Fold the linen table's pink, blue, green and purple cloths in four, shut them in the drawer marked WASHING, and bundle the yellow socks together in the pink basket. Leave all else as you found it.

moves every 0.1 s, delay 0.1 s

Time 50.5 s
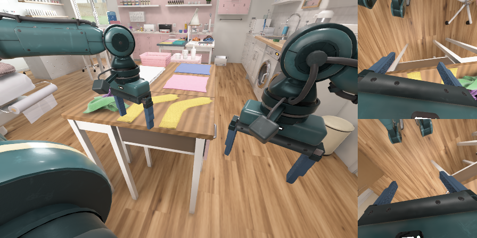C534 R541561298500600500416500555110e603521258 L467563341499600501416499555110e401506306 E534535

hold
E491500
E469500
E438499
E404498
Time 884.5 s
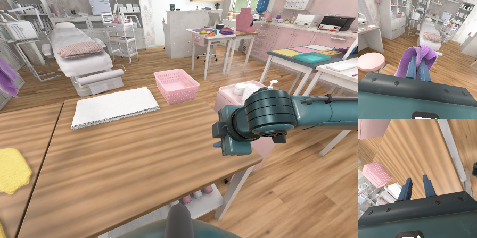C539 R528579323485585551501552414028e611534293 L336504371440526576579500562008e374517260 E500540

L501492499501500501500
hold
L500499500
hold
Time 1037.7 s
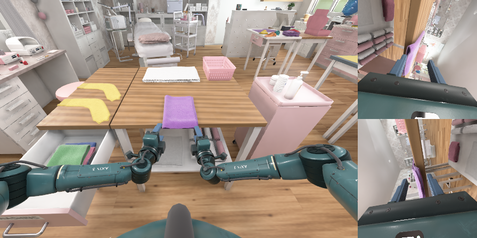C539 R519617371483504599500600496050e588573299 L480609363515517597499401517055e403578287 E500540

hold
hold
hold
L501500500500500500495
L501502501501500500500
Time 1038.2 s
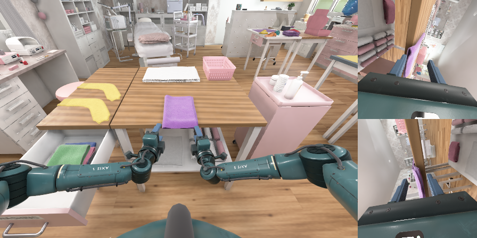C539 R519617371483504599500600496050e588573299 L480609363514517597500402517053e403578287 E500540

L500504503
L501505503502500500500
R500501501 L501505503
L501505503502500500500
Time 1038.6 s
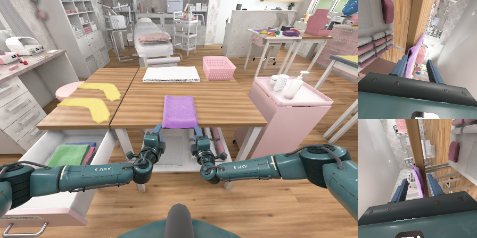C539 R519617371483504599500600496050e588573299 L480611364514515598500401515050e404580287 E500540

L500504504
R500500501 L500504504502500500500
L501504504
R500500502 L501504504502500500500
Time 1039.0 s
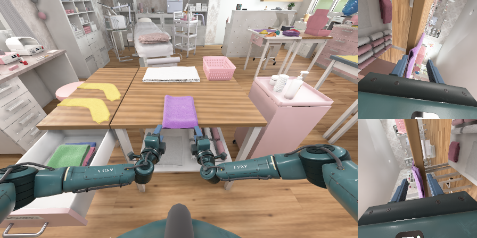C539 R519618371483504599500600496050e588573299 L480613366514512598500401512050e406581287 E500540

L501503504
R499500502 L501504504502500500500
L501504504
R500500502 L501504504502500500500
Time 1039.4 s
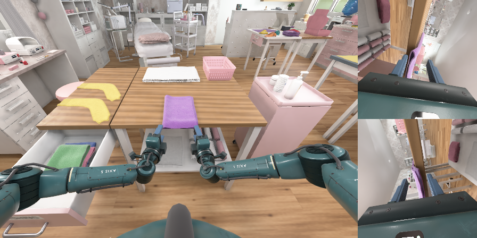C539 R519618372483504599500600496050e587573299 L481614368514510598500400510050e408582287 E500540

R500500502 L501503504
R500500502 L501503504502500500500
R499500502 L501503505
R499500502 L501502505502500500500
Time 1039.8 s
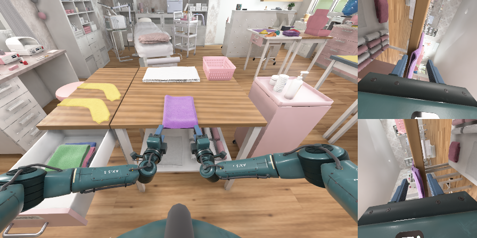C539 R519618373483504599500600496050e587573299 L481616370515507599500400507050e409583287 E500540

R500500503 L500502505502500500500
R500500503 L500502505502500500500
R500500503 L501501505
R499500503 L501501506501500500500
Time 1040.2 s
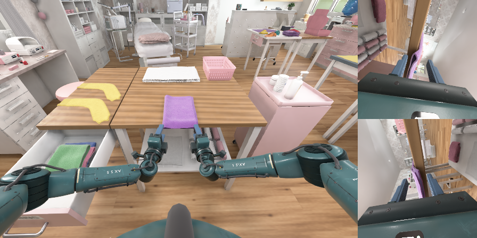C539 R519618374483504599500600496050e586573299 L481616372515504599500400504050e411584288 E500540

R500500503 L501501506
R500500504 L501501506
R500500504 L501500506
R499500504 L501500506
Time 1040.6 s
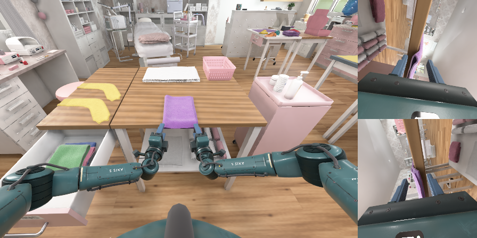C539 R518618376483504599500600496050e586573300 L482617375515504599500400504050e412584289 E500540

R499500505 L501501506
R499500505 L501501505
R499500505 L501500505
R499500505 L500500506e503497504
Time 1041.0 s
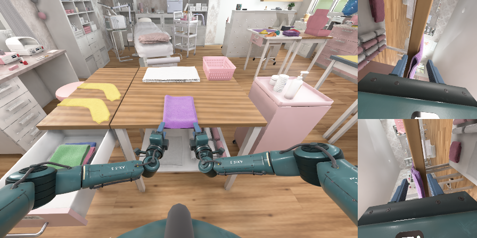C539 R518618378483504599500600496050e585573300 L482617377515504599500400504050e414584289 E500540

R499500505 L500501506e503497504
R499500505 L501501505e503498503
R499500506 L501500505
R499500506 L501500505
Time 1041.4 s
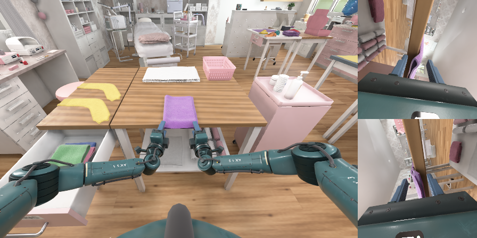C539 R518618380483504599500600496050e583573300 L482617379515504599500400504050e415583291 E500540

R499500506 L501500505
R500500506 L501500506
R499500505 L501500506
R499500504 L501500504
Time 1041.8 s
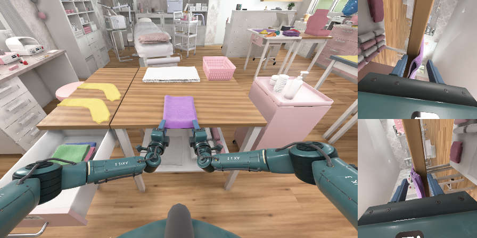C539 R517618383483504599500600496050e582573301 L483617382515504599500400504050e417583292 E500540

hold
hold
hold
R500500500501500500460 L499500500500500500460
R500499500501500500460 L499500500500500500460
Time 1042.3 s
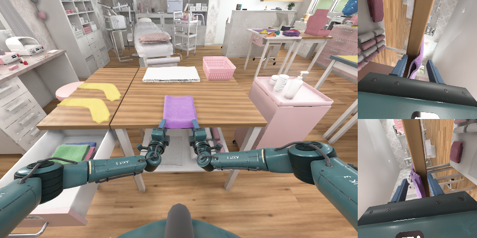C539 R517618383483503599500600497050e582573301 L483617382515504599500400504050e417583292 E500540

R499499499500500500460 L499499500500500500460
R499499499500500500460 L499499500501500500460
hold
R500500500
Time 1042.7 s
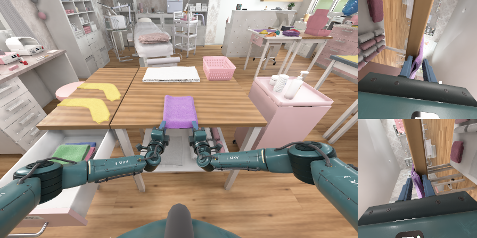C539 R517617383483503599500600497018e582573301 L482617382515503599500400503018e417583292 E500540

hold
hold
hold
hold
hold
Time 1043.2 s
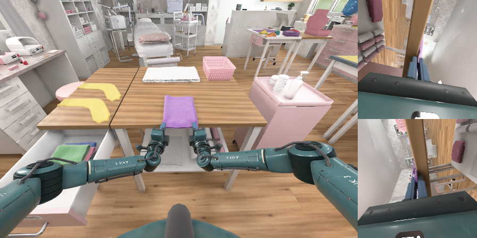C539 R517617383483502599500600498005e582573301 L482617382515503599500400503006e417583292 E500540

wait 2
R501499499496500499500 L500496500497500499500
R501493498492500499500 L501490499494500499500
R501486498489500500500e513479505 L501483499491500500500
R501479500488500500500e513474506 L501479500489500500500
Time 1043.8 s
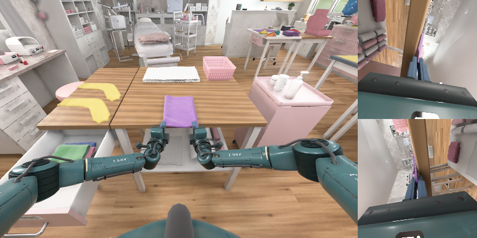C539 R517614382483512598500599488005e585568302 L483613382514510598499401511006e414580292 E500540

R500476501488501500500e511473506 L500476501488500500500
R501475503488501500500e510473505 L500475503488501500500
R500476505488500500500e506473506 L500476505488501500500
R500475507489500500500 L501476506488500500500
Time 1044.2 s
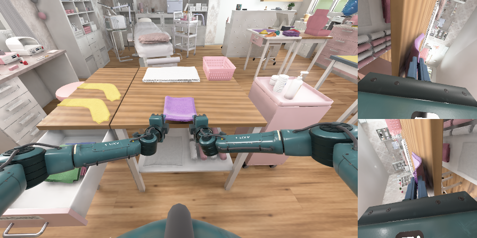C539 R517603383484528594501596471005e589557304 L482603383515527595499404528006e410570296 E500540

R500476507489501500500 L501476507489500500500
R500475508490501500500 L500476508490500500500
R500476508490501501500 L500477508490500500500
R501475507490501500500 L501476507490500500500
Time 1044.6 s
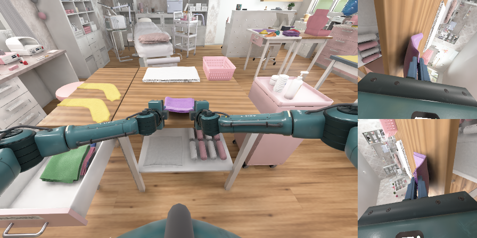C539 R517593386484542589501591458005e590546306 L482593387514541590499409542006e409560300 E500540

R501475507491500500500e498472503 L501475506491500500500
R500474507493500500500e497473502 L500474507493500500500e501486504
R500474507494500500500 L500475507494500500500e503477506
R499474507494500500500 L500475507494500500500
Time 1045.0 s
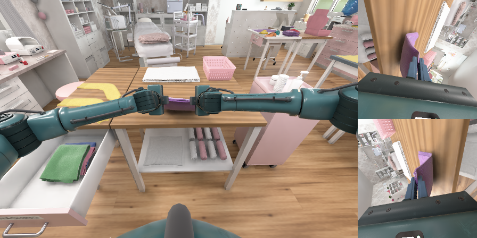C539 R517582389484552584501585448005e589535307 L482582389514551585499414552006e411552303 E500540

R500474506495501500500 L501474506495500500500
R500474506495501500500 L500475506495500500500
R501473506494501500500 L499474506495500500500
R501474505494500500500 L499474504494500500500
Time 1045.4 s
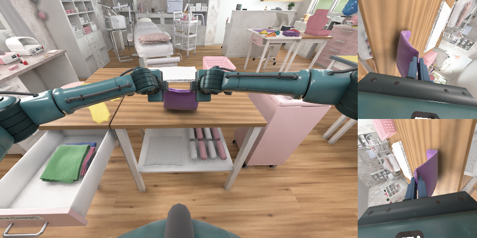C539 R517571392485558580501581441005e587528307 L482571392514557581499418558006e412543305 E500540

R500473502495500500500 L500474502494500500500
R500473500495500500500 L500473500495500500500
R500474496495500500500e497482497 L500474496495500501500
R500474492495500500500 L500474492495500500500
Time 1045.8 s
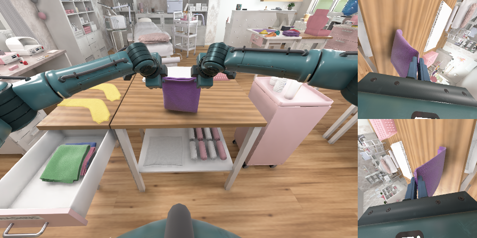C539 R517559392485564576501576436005e586521306 L482560392513563576499423564006e415536306 E500540

R500475489495500500500 L500475488496500500500
R500476487495500500500 L499476486496500500500
R500478484496500500500 L499478484495500500500e497483497
R500479482496500500500 L500480482495500500500
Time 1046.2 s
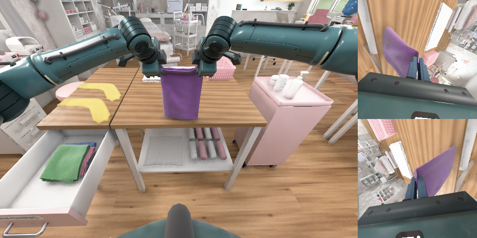C539 R517549386485569571502572431005e587515304 L482549386514568572499427569006e414530305 E500540

R500481480495501500500 L500482479495500501500
R500484478495501500500 L499485477495500501500
R500487475496500500500 L499487475496500500500
R500490474496500500500 L500489474497500500500
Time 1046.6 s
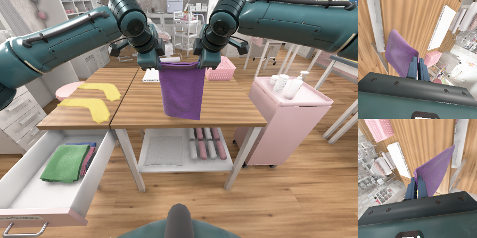C539 R517542377486573567501568427005e590511301 L482542377513572568499432573006e412525304 E500540

R500491473496500500500e508490491 L500492473497500500500
R500493473497500500500e508490491 L500494473497500500500
R499495472497500500500e509492491 L500495472497500500500
R500496473 L500497473497500500500
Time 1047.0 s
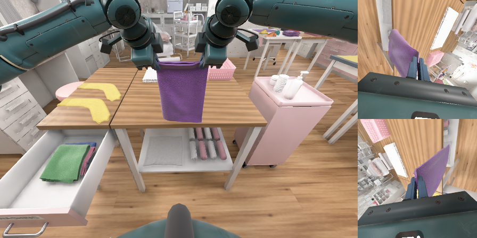C539 R517539365486575564501565424005e593507298 L482539365513574565499434575006e409523302 E500540

R500498479498500500500 L500498478497500500500
R500499485498500500500 L500499485
R500500493 L500500492
hold
